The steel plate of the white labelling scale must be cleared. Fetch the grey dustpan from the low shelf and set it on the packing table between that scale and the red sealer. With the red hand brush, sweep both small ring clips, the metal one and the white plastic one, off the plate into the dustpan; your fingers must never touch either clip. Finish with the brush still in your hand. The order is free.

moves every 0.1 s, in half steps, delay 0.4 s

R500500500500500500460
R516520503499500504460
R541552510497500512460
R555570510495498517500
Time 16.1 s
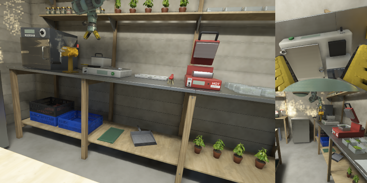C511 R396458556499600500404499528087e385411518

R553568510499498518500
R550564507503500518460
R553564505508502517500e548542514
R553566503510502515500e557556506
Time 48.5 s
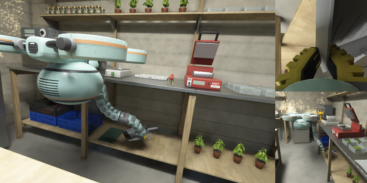C511 R527653524549577540452485587003e462601504

R500460500e501462498
R500464500502500501500e501464498
R500470500e501462498
R499478502e502466499
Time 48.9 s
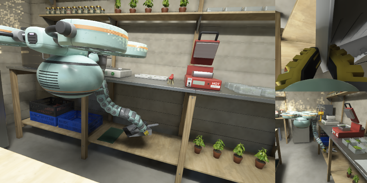C511 R527644524549577540452485587003e462592504

R499486502e502480499
Re501494498
hold
R500498500
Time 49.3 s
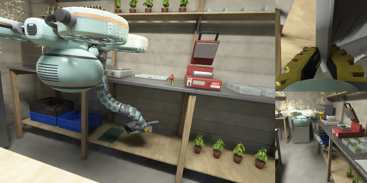C511 R527636524549577541452485587003e462584504

hold
hold
R498496458505504504500
R495492413509508505500
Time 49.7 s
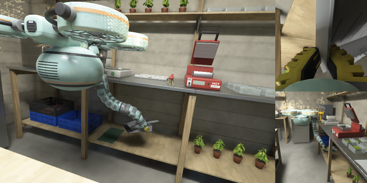C511 R527636524549577541452485587003e462582504

R493488389512510503500
R490488393512510503500
R488482400512510503500
R487476402512508503500
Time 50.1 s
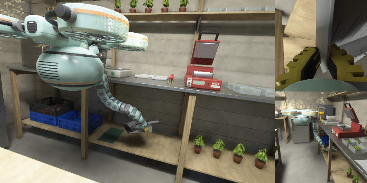C511 R527635519549577541454483587003e462582502

R486472400512508503500
R484470399510510501500
R478466406508512502500
R475462409504514501500
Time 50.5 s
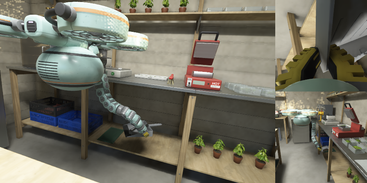C511 R524632496550575543461475589003e461580487

R474456413502516501500
R474452413502516501500
R471448416502514501500
R470444420502514501500
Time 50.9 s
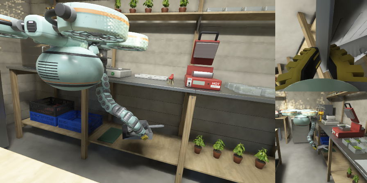C511 R521625474553573543468470590003e460576473

R466442423504514501500
R465438427504514499500
R463432428502514499500
R464436437502512501500
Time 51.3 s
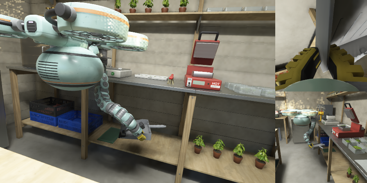C511 R515614455558573536479471593003e454571463

R478460462
R495488490502502501500
hold
hold
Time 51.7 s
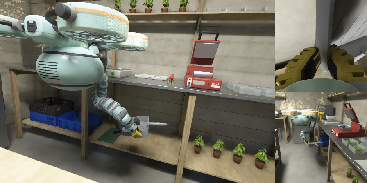C511 R507601439561573531488470595003e447564453

R500498500
hold
hold
R501498498502500499500
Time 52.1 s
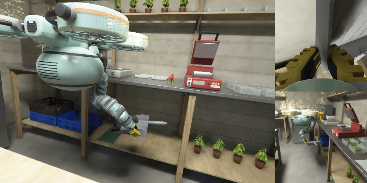C511 R505598436562573529490470595003e445561451

hold
hold
hold
hold
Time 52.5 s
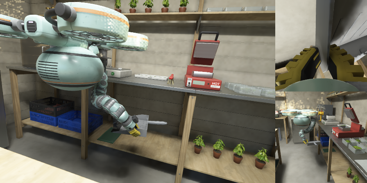C511 R505597436562573529490470595003e445561451

R500494500
R500488500e500488500
R500480500e499478502
R500472500e498470499
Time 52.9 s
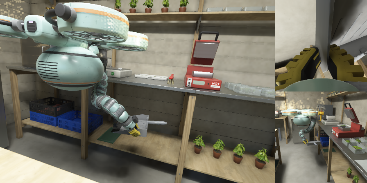C511 R505597436562573530490470595003e445561450

R500464500e498464499
R500458500e499456498
R500452500e497452497
R502446501e497452497
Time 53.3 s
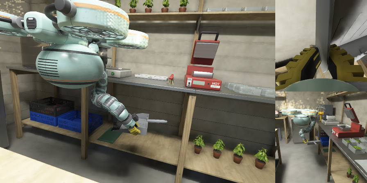C511 R505594436562573530490470595003e445559451

R500446500e499452498
R501452498e499452498
R501454498e499452498
R500454500e498454499
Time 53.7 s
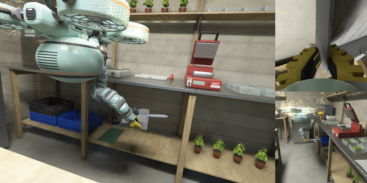C511 R505584436562573530490470595003e445550451

R500452500e498452499
R500452500e499452498
R502454501e499454498
R502462501e500458500
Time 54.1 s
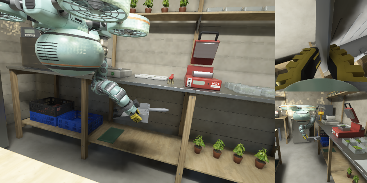C511 R505574436562573530490470595003e445540450

R500460500e500458500
R500454500e498454499
R500452500e499452498
R500454500e499454498
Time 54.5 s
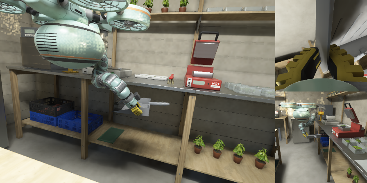C511 R505564436562573529490470595003e445530450

R500454500e499456498
R500458500e500458500
R501458498e500456500
R501456498e500454500
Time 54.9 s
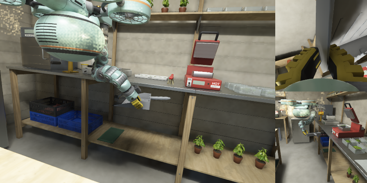C511 R505554436562573529490470595003e445520450

R500454500e498452499
R500452500e498452499
R500454500e498454499
R500454500e498452499
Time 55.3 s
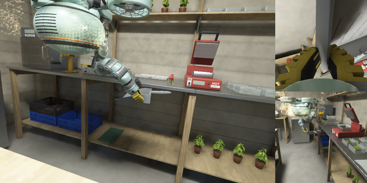C511 R505545436562573529490470595003e445511450

R500454500e498452499
R500454500e501454498
R502454501e500454500
R500458500e500456500
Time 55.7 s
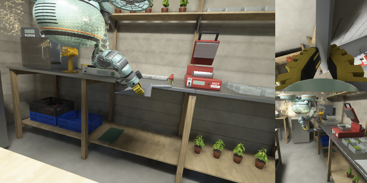C511 R505535436562573529490470595003e445501450

R500466500e500458500
R500474500e500466500
R500480500e501478498
Re499490498
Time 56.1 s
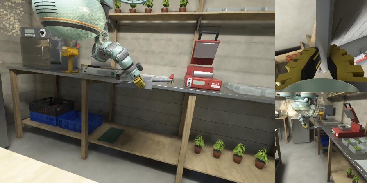C511 R505525436562573530490470595003e445491450

hold
hold
R519496541502488501500
R536498582503476503500
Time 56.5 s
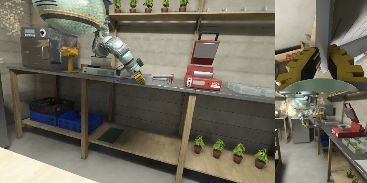C511 R505520436562573529490470595003e445484451

R545498603503470503500
R542498598504470501500
R538496597504470501500
R538494597502470499500
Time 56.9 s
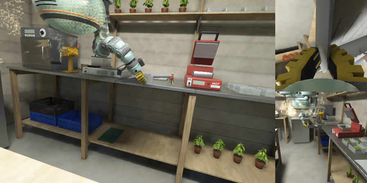C511 R507520442560573533485470594003e446485452

R540494597502472499500
R538496597502472501500
R537496599502472501500
R537494599501470498500
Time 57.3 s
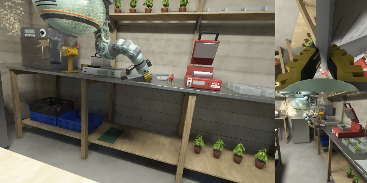C511 R516520464550574546464469588003e454487460

R536492598501470498500
R533492600501470498500
R531492599501470498500
R531490599501470498500
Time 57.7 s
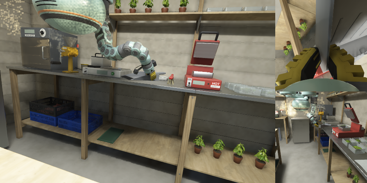C511 R524519485539573556446470578003e464488469

R531488599499470498500
R529490600499470498500
R526488602499470498500
R522486601497468497500
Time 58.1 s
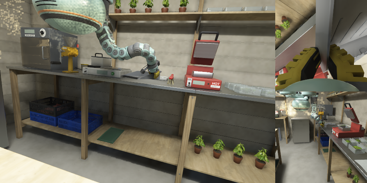C511 R531518507527573563428472564003e475486479

R520482600495466494500
R518482601495468494500
R513480602495468494500
R508480598493466494500
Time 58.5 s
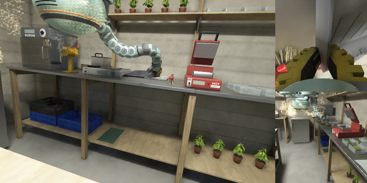C511 R536516530514574566414475545003e487481492

R503478588493468494500
R496478582493472494500
R484494560493480494500
R472514540497488497500
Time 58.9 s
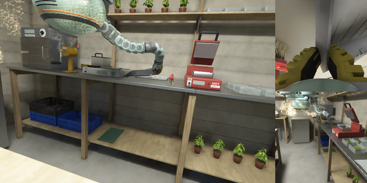C511 R539513552501576565404482523003e498472507

R474520517
R488510505
hold
R502496499499500504500
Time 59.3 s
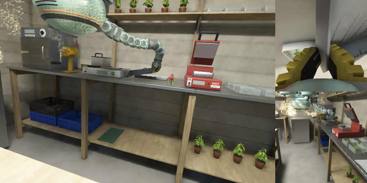C511 R537511568494580560401489505003e503462521

hold
R500498500
R496500501499500502500
R493500504
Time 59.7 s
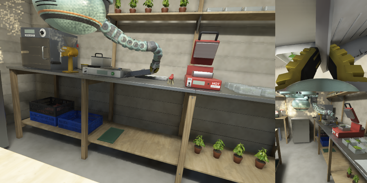C511 R534513569493580560401489504003e500466522

R490498505
R489498503
R489498503
R491500503
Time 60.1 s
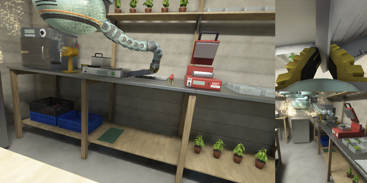C511 R534513570493580560401488504003e500466522

R489500503
R491498503
R490498505
R488498505
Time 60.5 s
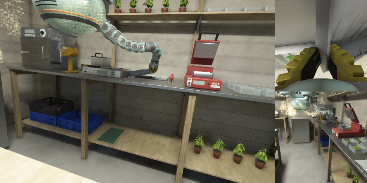C511 R531513570493580560401488504003e498469523

R489500503
R502500501
hold
hold
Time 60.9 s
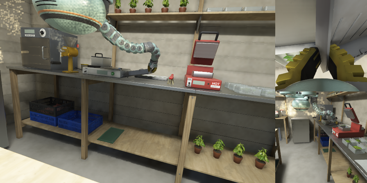C511 R529513571493580560401488504003e496471523

R498500499
hold
hold
R500508500499500504500
